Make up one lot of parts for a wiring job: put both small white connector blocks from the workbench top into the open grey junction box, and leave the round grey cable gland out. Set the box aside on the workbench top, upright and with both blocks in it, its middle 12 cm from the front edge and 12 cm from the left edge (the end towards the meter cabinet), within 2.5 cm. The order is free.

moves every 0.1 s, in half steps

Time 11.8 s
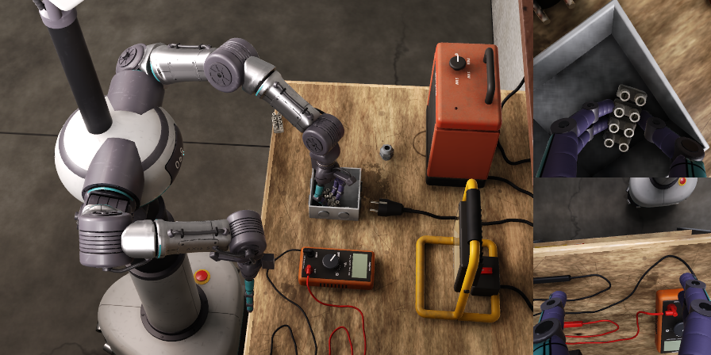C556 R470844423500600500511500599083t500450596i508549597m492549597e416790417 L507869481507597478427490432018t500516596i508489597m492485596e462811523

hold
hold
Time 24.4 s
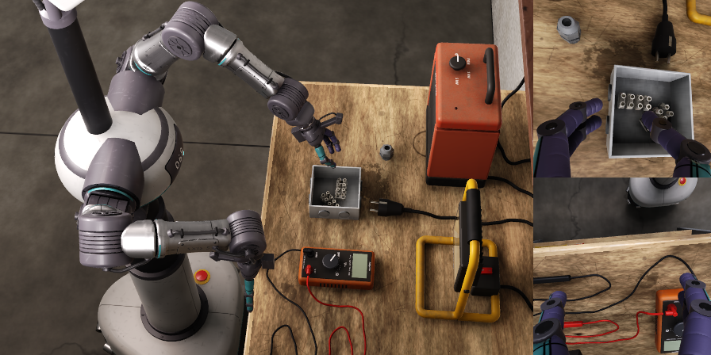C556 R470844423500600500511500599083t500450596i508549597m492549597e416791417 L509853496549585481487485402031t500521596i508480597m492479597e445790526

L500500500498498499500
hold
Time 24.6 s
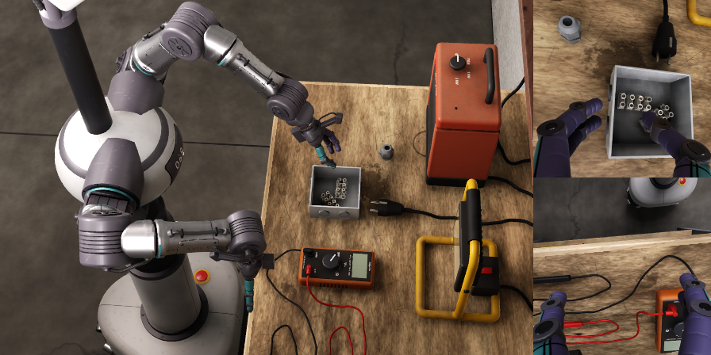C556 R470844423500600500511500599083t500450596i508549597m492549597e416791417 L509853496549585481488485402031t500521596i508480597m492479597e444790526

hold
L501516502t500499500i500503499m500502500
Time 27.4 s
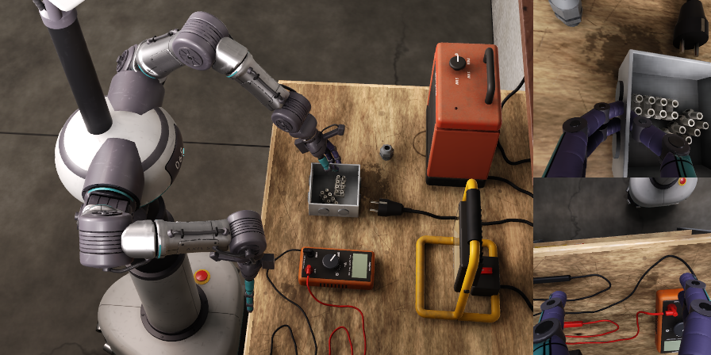C556 R470844423500600500511500599083t500450596i508549597m492549597e416791417 L511864498549585482490485402000t500505595i508497596m492496596e448793524

L498450560
L499464583t500477483i500518489m500518489
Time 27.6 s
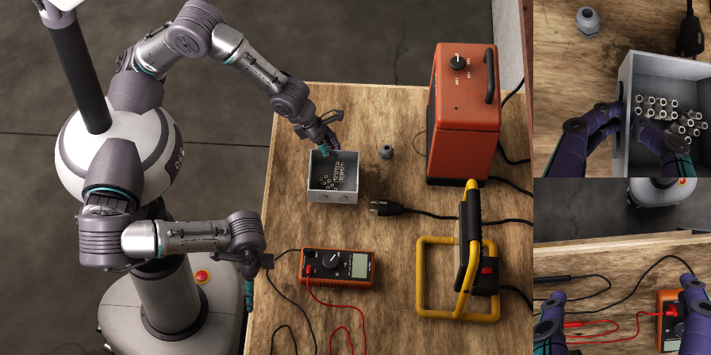C556 R470844423500600500511500599083t500450596i508549597m492549597e416791417 L510858502549585482489485402000t500506595i508497596m492496596e447790530

L499484598501500498500t500475480i500520487m500520487
L498496601t500473477i500522484m500522485
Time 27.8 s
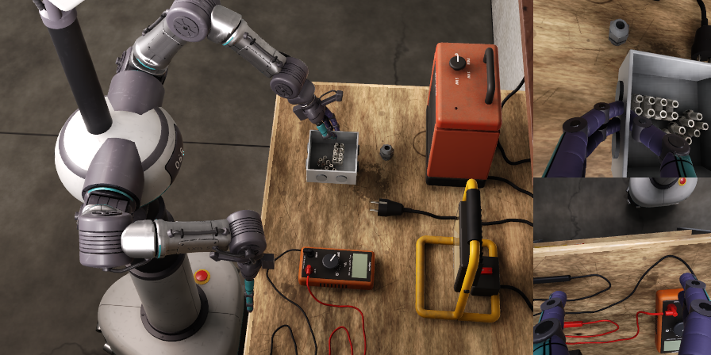C556 R470844423500600500511500599083t500450596i508549597m492549597e416791417 L510855515550585482489485402000t500505595i508497596m492496596e446787538

L498500603
L498504601
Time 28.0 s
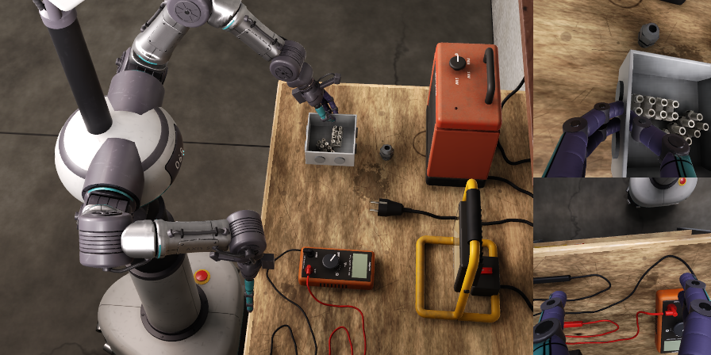C556 R470844423500600500511500599083t500450596i508549597m492549597e416791417 L510855523550585482489485402000t500505595i508497596m492496596e445787546

L498510595
L498514580
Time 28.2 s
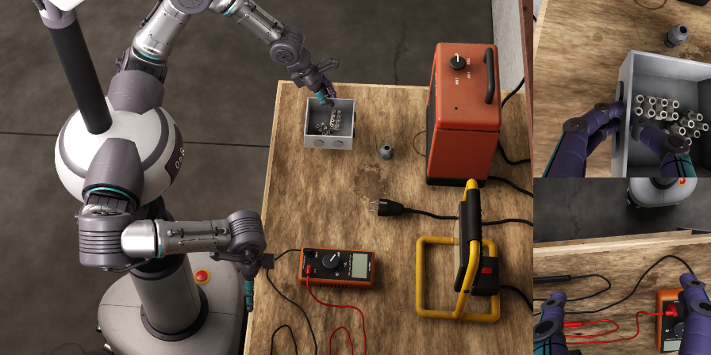C556 R470844423500600500511500599083t500450596i508549597m492549597e416791417 L510856534550585482489485402000t500505595i508498596m492496596e445787555

L498514560
L498510537
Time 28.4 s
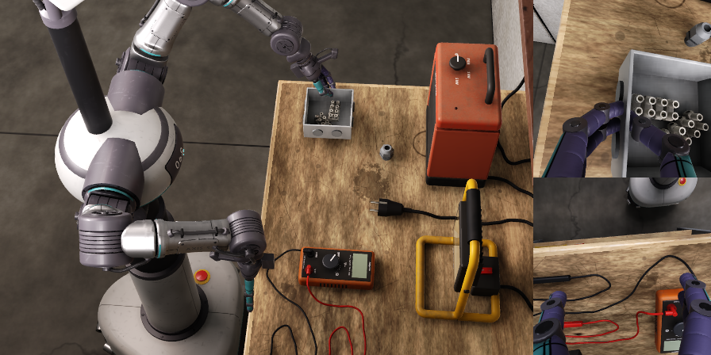C556 R470844423500600500511500599083t500450596i508549597m492549597e416791417 L510858543550585482489485402000t500505595i508498596m492496596e445788560

hold
hold
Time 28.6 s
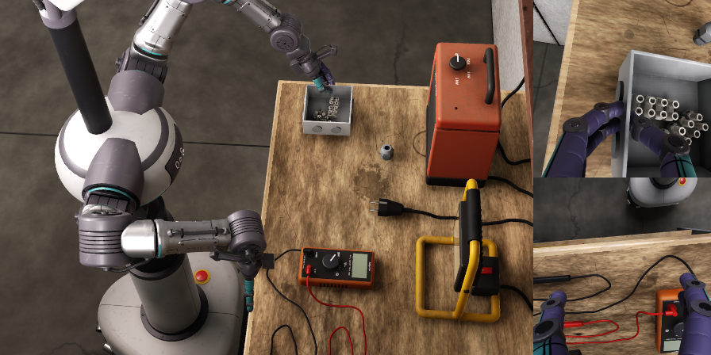C556 R470844423500600500511500599083t500450596i508549597m492549597e416791417 L510859545550585482489485402000t500505595i508498596m492496596e445789561

L500500500
hold
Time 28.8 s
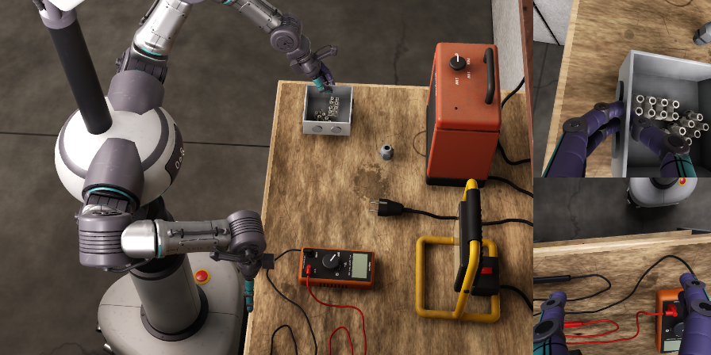C556 R470844423500600500511500599083t500450596i508549597m492549597e416791417 L510859545550585482489485402000t500505595i508498596m492496596e445789561

L500508500
L498522499498502499500
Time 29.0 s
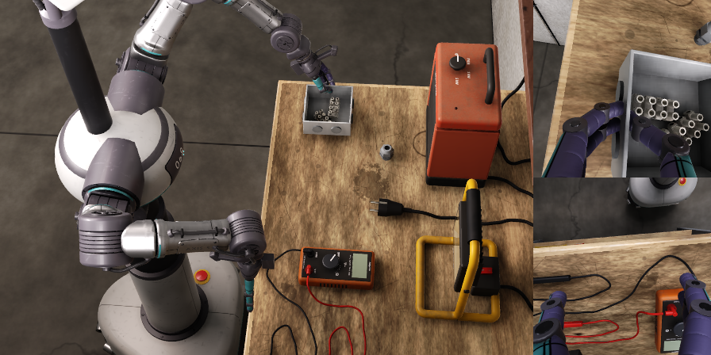C556 R470844423500600500511500599083t500450596i508549597m492549597e416791417 L510859545550585482489485402000t500505595i508498596m492496596e445789561

L498532499
L500532500
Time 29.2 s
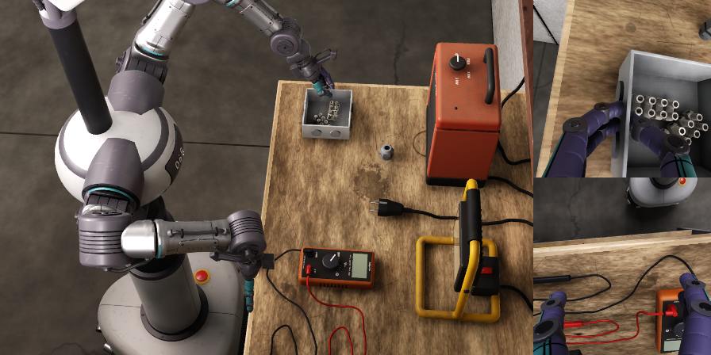C556 R470844423500600500511500599083t500450596i508549597m492549597e416791417 L510862545550584481488485402000t500505595i508498596m492496596e447791562

L500522500499500502500
hold
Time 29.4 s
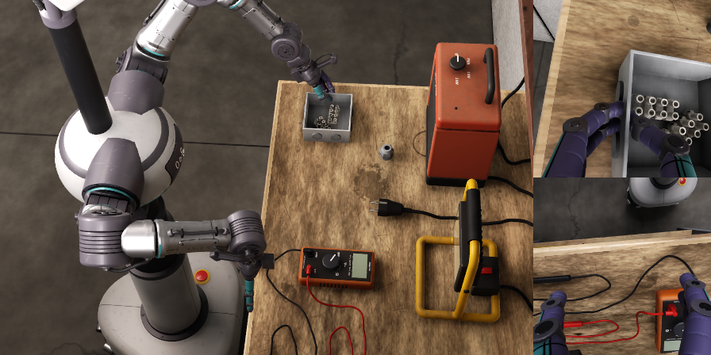C556 R470844423500600500511500599083t500450596i508549597m492549597e416791417 L510866545550585481488485402000t500505595i508498596m492496596e448792562

hold
L500500500
hold
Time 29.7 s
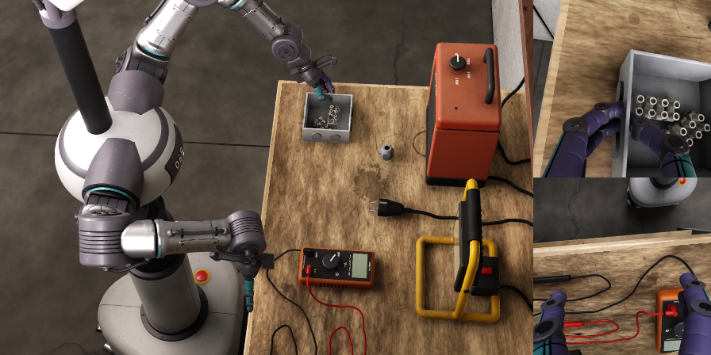C556 R470844423500600500511500599083t500450596i508549597m492549597e416791417 L510866545549585481488485402000t500505595i508498596m492496596e448792562

Lt500484490i500512494m500512494
Lt500499500i500501500m500501500
L500498500t500501500i500499500m500499500
hold
Lt500500499i500499499m500499499
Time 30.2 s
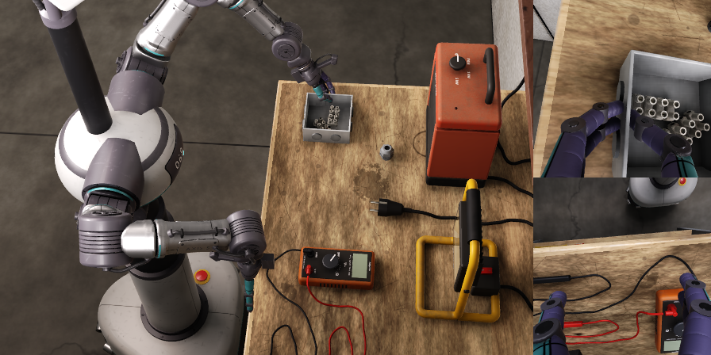C556 R470844423500600500511500599083t500450596i508549597m492549597e416791417 L510866545549585481488485402001t500508596i508496596m492495596e448792562

Lt500500499
L498498501t500504500i500495500m500495500
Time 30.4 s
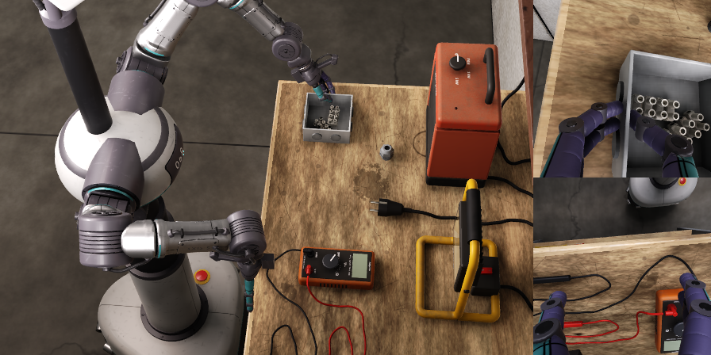C556 R470844423500600500511500599083t500450596i508549597m492549597e416791417 L510866545549585481488485402002t500508595i508495596m492494596e448792562

Lt500510500i500489500m500489500
L500488500t500514501i500486501m500486501
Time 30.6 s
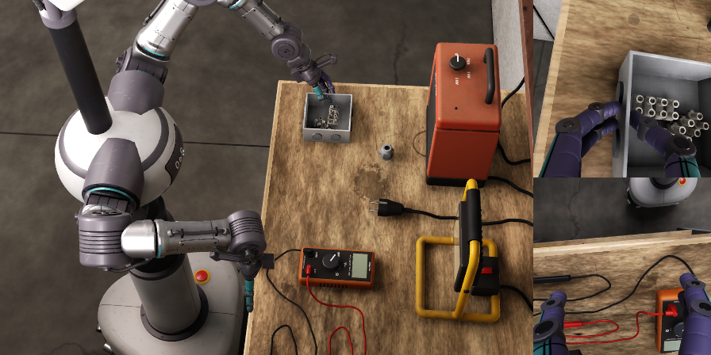C556 R470844423500600500511500599083t500450596i508549597m492549597e416791417 L510865545549585481488484402009t500511595i508492596m492491596e448792562

L500468500t500514501i500485501m500486501
L496446501t500513501i500486501m500487501e471480508
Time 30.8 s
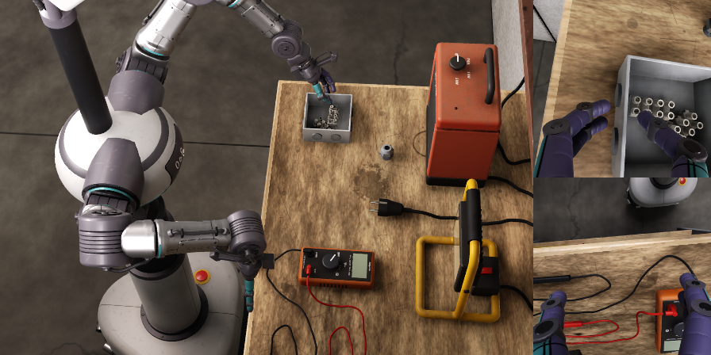C556 R470844423500600500511500599083t500450596i508549597m492549597e416791417 L510862545549585481488484402026t500520596i508483596m492482596e447791562

L491426504t500508500i500489500e457474513
L479420509m500494500e447472512
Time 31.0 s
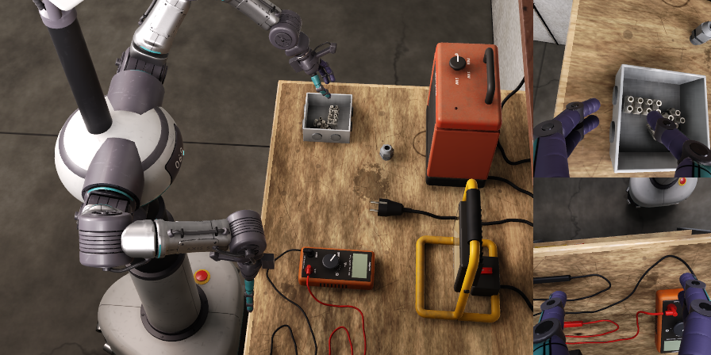C556 R470844423500600500511500599083t500450596i508549597m492549597e416790417 L509855545549585481489484402039t500526596i508476597m492476597e442788564

L463426514e436472513
L459446513e444472492
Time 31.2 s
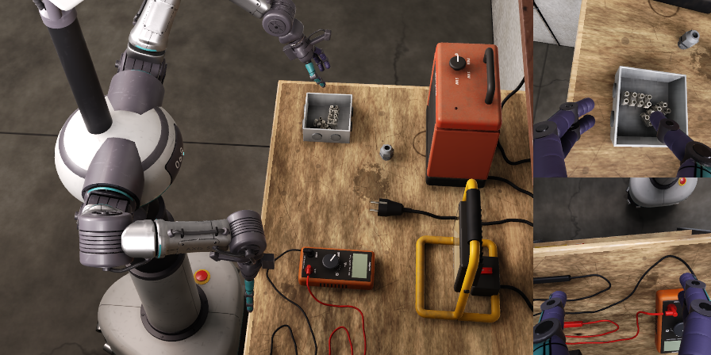C556 R470844423500600500511500599083t500450596i508549597m492549597e416790417 L505847547550585481488485402043t500528596i508473597m492474597e435785565

L470468510501500502500e464470450
L481482507501500504500e484472410
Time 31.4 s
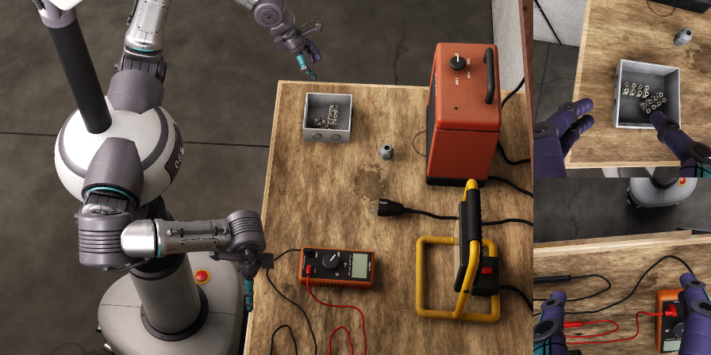C556 R470844423500600500511500599083t500450596i508549597m492549597e416790417 L501843548549585481489485402044t500528596i508473596m492473597e431782560

L491482504501500498500e494482405
L499486502e497492443
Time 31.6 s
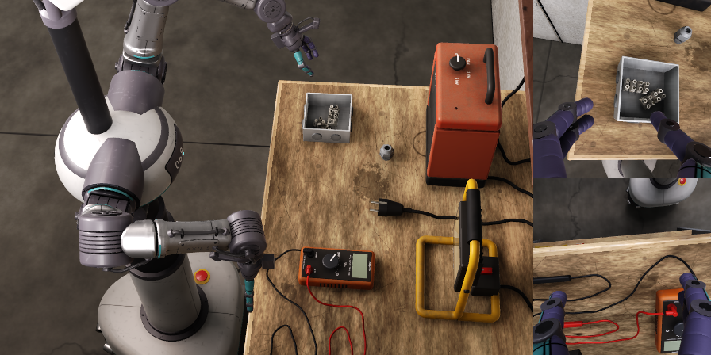C556 R470844423500600500511500599083t500450596i508549597m492549597e416790417 L500841548549585481489485402044t500528596i508472596m492473597e430779550

L502494501499500498500e501498484
hold
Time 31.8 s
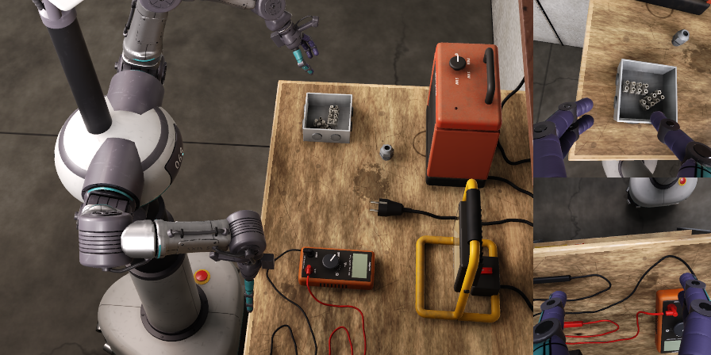C556 R470844423500600500511500599083t500450596i508549597m492549597e416790417 L500840549550585481488485402044t500528596i508472596m492473597e430779548

hold
hold
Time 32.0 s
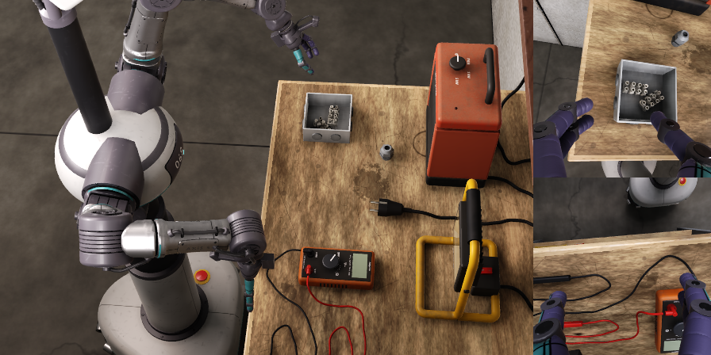C556 R470844423500600500511500599083t500450596i508549597m492549597e416790417 L500841549550585481489485402044t500528596i508472596m492473597e430779548

hold
hold
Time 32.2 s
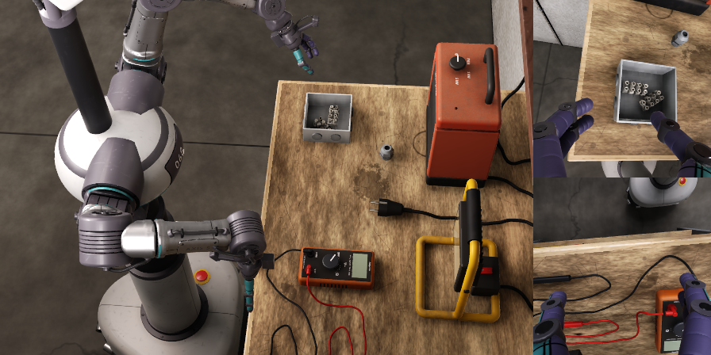C556 R470844423500600500511500599083t500450596i508549597m492549597e416790417 L500841549550585481489485402044t500528596i508472596m492473597e430779548

hold
hold
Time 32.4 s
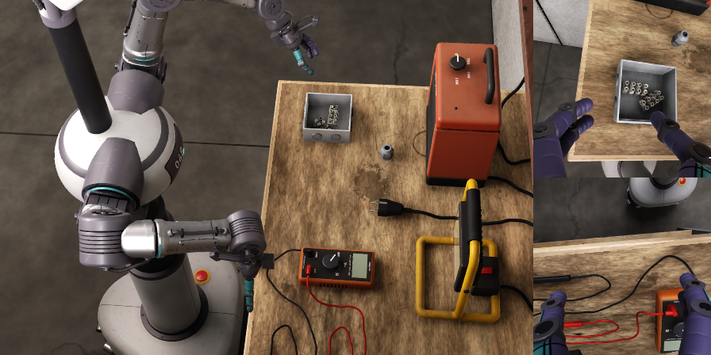C556 R470844423500600500511500599083t500450596i508549597m492549597e416790417 L500841549550585481489485402044t500528596i508472596m492473597e430779548

hold
hold
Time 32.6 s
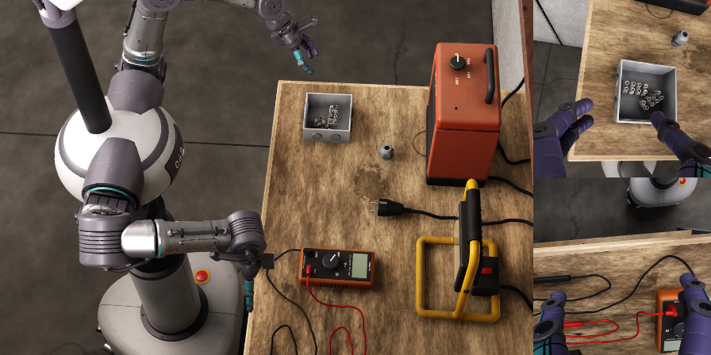C556 R470844423500600500511500599083t500450596i508549597m492549597e416790417 L500841548550585481489485402044t500528596i508472596m492473597e430779548

done
